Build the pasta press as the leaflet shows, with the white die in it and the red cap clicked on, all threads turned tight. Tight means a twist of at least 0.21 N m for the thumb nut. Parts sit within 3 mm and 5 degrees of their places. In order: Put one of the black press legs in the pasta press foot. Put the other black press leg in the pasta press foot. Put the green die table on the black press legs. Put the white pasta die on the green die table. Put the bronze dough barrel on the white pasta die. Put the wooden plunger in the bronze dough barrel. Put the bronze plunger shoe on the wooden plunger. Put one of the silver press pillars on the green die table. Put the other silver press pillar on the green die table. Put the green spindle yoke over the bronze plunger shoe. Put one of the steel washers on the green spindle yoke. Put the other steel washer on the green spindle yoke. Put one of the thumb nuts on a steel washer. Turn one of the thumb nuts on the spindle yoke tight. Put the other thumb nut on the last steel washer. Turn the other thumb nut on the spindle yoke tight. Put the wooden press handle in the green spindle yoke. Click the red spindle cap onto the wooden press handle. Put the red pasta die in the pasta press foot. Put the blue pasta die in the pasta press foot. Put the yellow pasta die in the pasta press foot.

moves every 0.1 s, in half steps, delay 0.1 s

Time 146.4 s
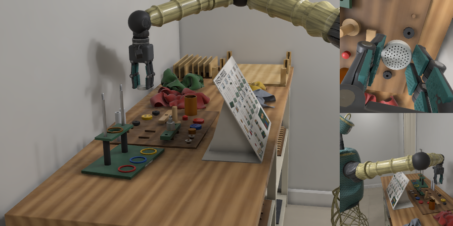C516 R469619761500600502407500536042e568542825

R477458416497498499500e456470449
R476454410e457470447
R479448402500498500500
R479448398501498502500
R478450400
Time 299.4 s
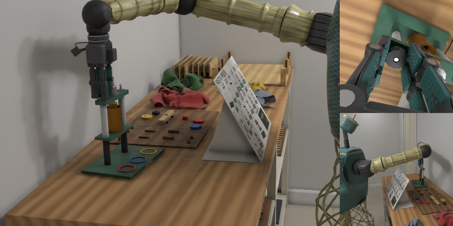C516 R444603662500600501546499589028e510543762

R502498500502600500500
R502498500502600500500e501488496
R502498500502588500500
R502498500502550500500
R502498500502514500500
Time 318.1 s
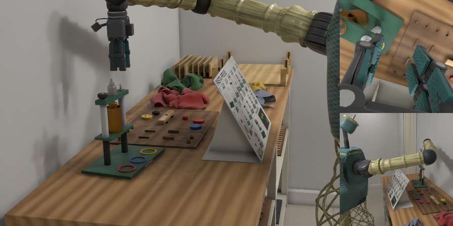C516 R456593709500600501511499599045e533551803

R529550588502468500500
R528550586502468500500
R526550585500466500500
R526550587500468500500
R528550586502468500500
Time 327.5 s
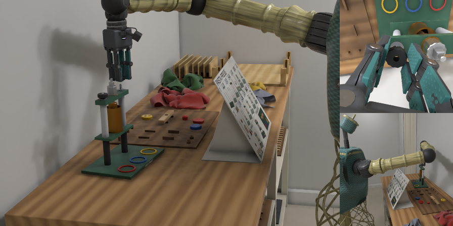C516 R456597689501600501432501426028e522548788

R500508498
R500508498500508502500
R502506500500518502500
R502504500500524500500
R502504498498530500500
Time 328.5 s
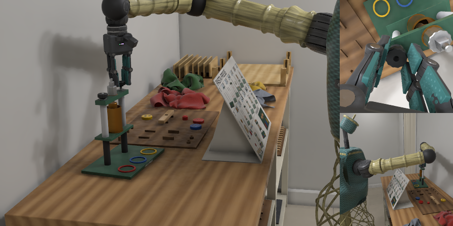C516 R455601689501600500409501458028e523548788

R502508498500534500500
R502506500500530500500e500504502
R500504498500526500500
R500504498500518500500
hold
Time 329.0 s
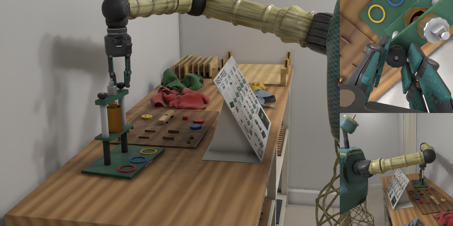C516 R456602689501600500401501485028e523548788

hold
R500500498
hold
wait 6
R500500498500506500504
R500502498500542500500
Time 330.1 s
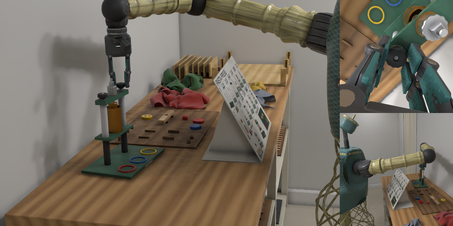C516 R456602689501600500401501488028e523548788

R500504498500580500500e502496502
R500504498500598500500
R500506498502602500500e500496498
R500504498502602500500
R500504498500602498500
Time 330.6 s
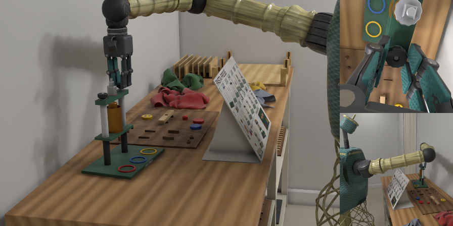C516 R456602689500600500421500562028e523546788

R500504500500602498500e502496502
R500504500500602498500
R500504500500602498500e500496498
R500504500500602498500
R500504500500602498500e502494500
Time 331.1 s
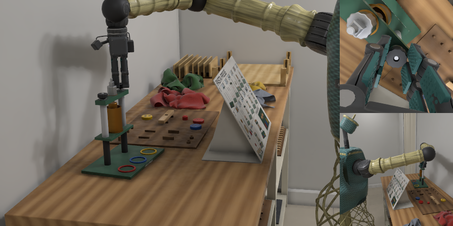C516 R456602689501600500506500600028e524543788

R500504500502602498500
R500504500502602498500e500496498
R500504500502602498500
R502504500500602498500
R502504500500594498500e502492498
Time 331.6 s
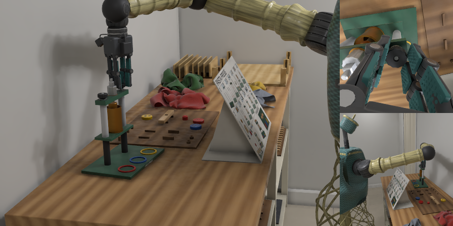C516 R456602689500600500586500552028e525541788

R502504500502560498500
hold
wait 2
R500500500500500500500
hold
hold
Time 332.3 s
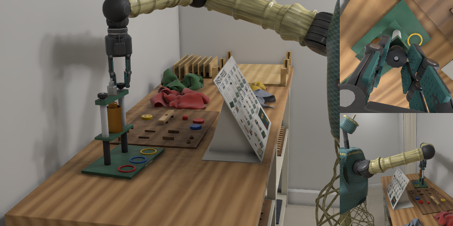C516 R456602689500600499598500517028e525540788

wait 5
R502502500500462498510
R502504500502424498500e496510499
R502504500502408500500
R500502498500406500500
R502498498500402500500e498508500
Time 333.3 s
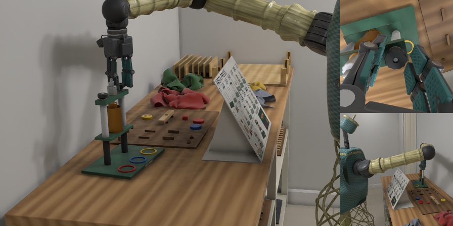C516 R456603690501600500569499573038e524542788

R502498498500400500500
R502500498500400500500e499514504
R502498498498400500500
R502500500500400500500
R500498500500402502500e498510502
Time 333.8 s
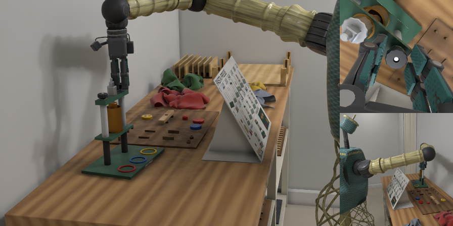C516 R456603690501600500481500598038e524544788

R502498498500400502500
R500500500500400500500e498512502
R500500500500400500500
R502500500498400500500
R502498498498400502500e498512502
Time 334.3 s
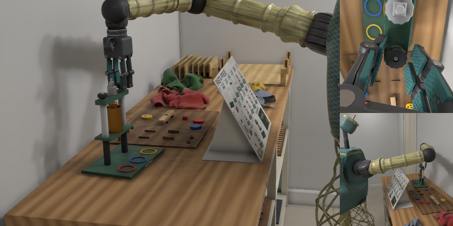C516 R456603689501600500409501542038e523546788

R502498498500400502500
R502500498500400500500
R500500498500402500500e498508500
R502500500500402502500
R502498500498400502500
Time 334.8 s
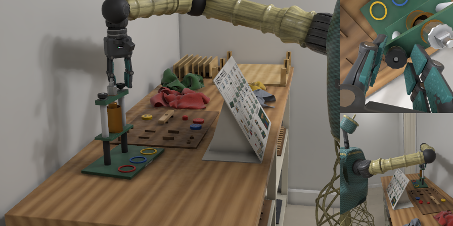C516 R456603689500600500413501451038e523549789

R502498500500400500500e498510500
R500498498500402500500
R500502498500402500500
R502498498498400502500e501508504
R504498499498400502500
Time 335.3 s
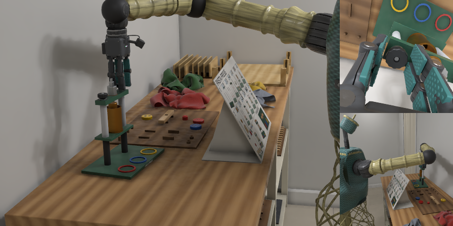C516 R456603689500600500490500401038e522551789

R502500500500400502500e498510500
R500500498500430500485
R500500498500510500500
R502498500500574500500
R502498500500598500500e500496498
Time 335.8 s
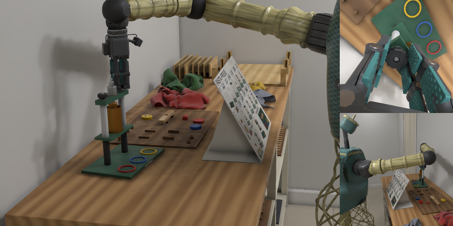C516 R455603689500600500511500401028e523551789

R502498500502602498500
R502498500500602498494
R502498500500600500500e502494502
R502498500502600500500
R502498498502600498500e500496498
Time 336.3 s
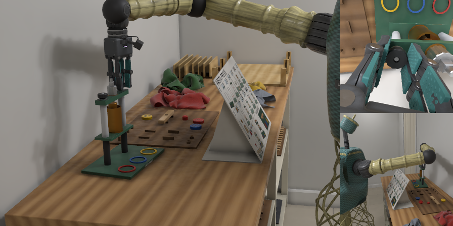C516 R456603689500600500425500433028e523549789

R502498498502600498500
R502498498502598498500
R502498498500600498500e500494498
R502498498500600498500
R502498500500600498500e499494496
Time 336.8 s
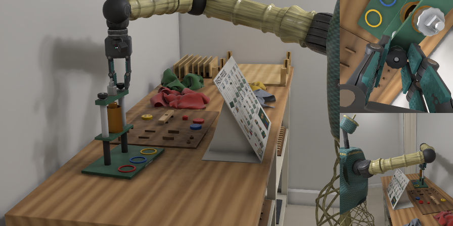C516 R456603689499600501402499521028e523547789

R502498498500600498500
R500498498499600496500e500496498
R500498498499600496500
R500498498500600498500e502494500
R500498500498600500500
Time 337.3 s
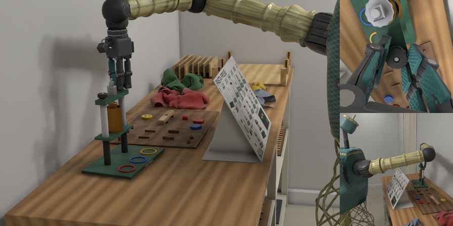C516 R456603689501600501460499592028e523545788

R500498500498602500500e502494502
R500498500500600498500
R500498498500600500500e502492500
R500498498500600500500
R500498500500600500500e502494500
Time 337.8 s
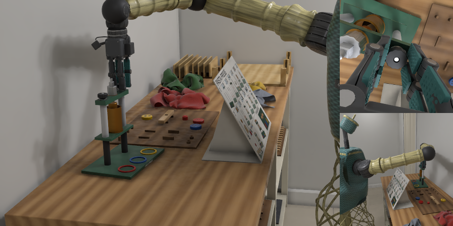C516 R456603689501600500552499586028e524543788

R500498500500600500500
R500498500500600500500e502490498
R502498500500596500500
R502498500500562500500
hold
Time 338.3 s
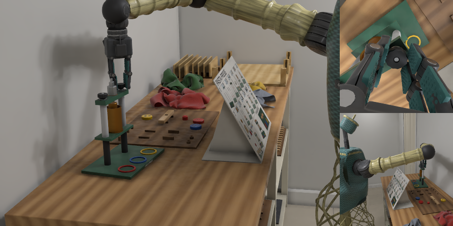C516 R456603689500600500598500519028e525540788

hold
hold
R502498500500458500510e498510502
R502498500500416500500
R502498500500402500500e496512501
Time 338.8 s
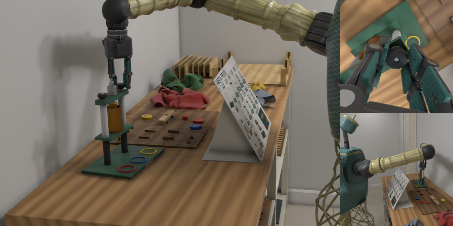C516 R456603689501600500588499547038e524541788

R502498498500400500500
R500500498500400500500e498512502
R500498498500402500500
R502500500500402500500
R502500500500400502500e498510502
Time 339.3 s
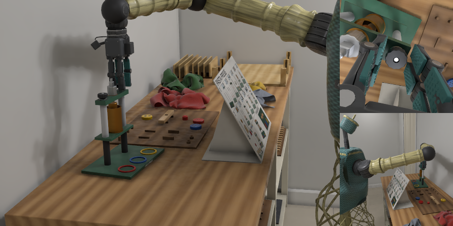C516 R456603689501600500514500599038e524543788

R502500500498400502500
R502500500498402500500e498512502
R500498500500400500500
R500500498500398502500e496510499
R502498498500400502500
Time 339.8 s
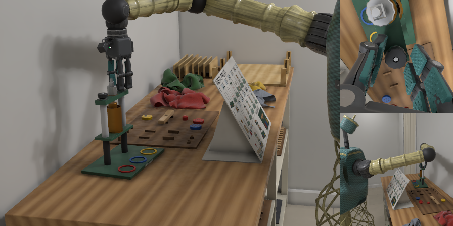C516 R455603689501600500427500568038e523546788

R502498500500402500500e498508500
R502498500500400500500
R502500498500400502500e498510500
R502500498500400502500
R502500500500400500500
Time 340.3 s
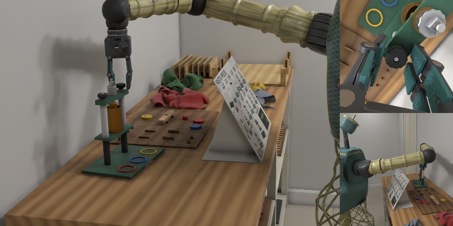C516 R456604689500600501402500481038e523548789

R500496498498400500500e498512502
R500498498498400500500
R500500500500402502500
R502498500500400502500e500506502
R504498497500400500500
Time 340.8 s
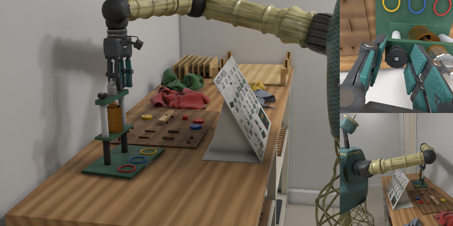C516 R456603689500600500458500409038e523550789

R502500498500400500500e498510500
R500500498500400502500
R502500500500402502485
R502498500500452500500
R502498498500534498500e500504502
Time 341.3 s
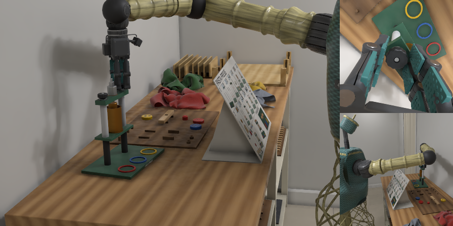C516 R456603689500600500536500407028e522551789

R502498500500586500500
R502498500500600500500
R502498500500600498494e500496498
R502498500500600498500
R502498500500600500500e500496498
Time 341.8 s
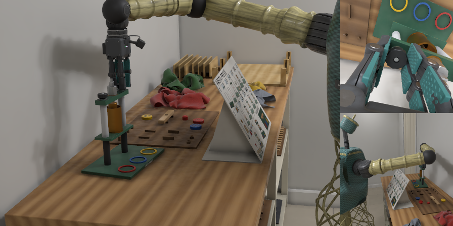C516 R456603689500600500451500413028e523550789

R502498500502600500500
R502498500500600498500e500494498
R502498500500600498500
R502498500502600498500e499492496
R502498500502600498500
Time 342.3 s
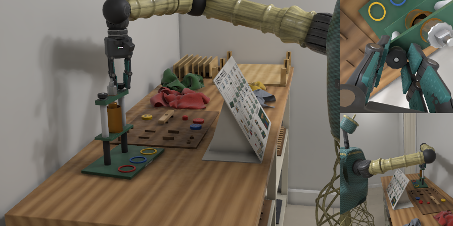C516 R456603689500600500401500490028e523548789

R502498500500600498500e500496498
R502498500500600498500
R502498500500600498500
R502498500500600498500e500496498
R502498500499600496500
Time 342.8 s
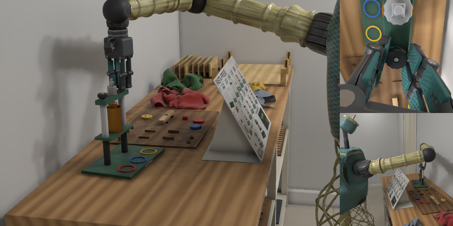C516 R456603689500600501433499575028e523546788

R502498500499600496500
R502498500500598498500e502494500
R502498500500600500500
R502498500500600500500e502494500
R502498500500600498500
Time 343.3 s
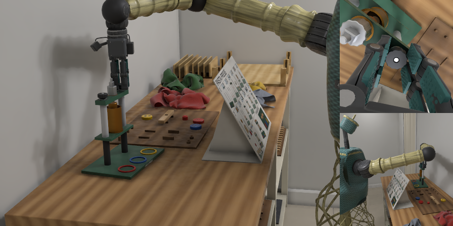C516 R456603689501600500522499598028e524544788

R502498500500600498500e502492500
R502498500500600500500
R502498500500600500500e502492500
R502498500500600498500
R502498498500588498500e502490498
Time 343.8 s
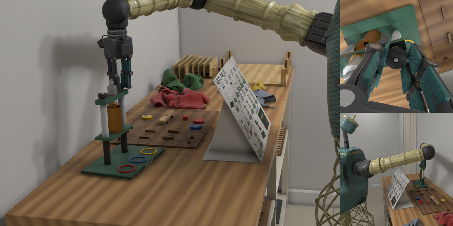C516 R456604689500600500592500539028e524541788

R502498498500550498500
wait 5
R501498496
hold
hold
R501498496500458500510e498506500
